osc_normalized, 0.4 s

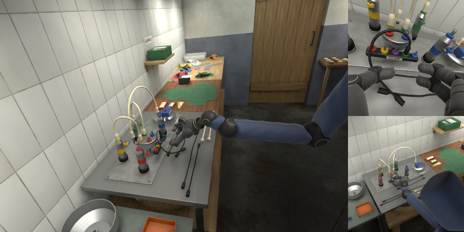R 825 -600 106, 63 -52 -58, -46 -85 26, 44, tips 0 -34 159, 15 33 160, -15 33 160. Base. Camera 883 288 701, -8 -88 -47, -98 15 -12

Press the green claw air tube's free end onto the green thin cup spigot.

[-0.130, 0.013, -0.076, 0.127, 0.444, 0.271, 0.41, 0.000, 0.000, 0.000, 0.000, 0.000, 0.000, 0.000, 0.000, 0.000, 0.000, 0.000, 0.000]
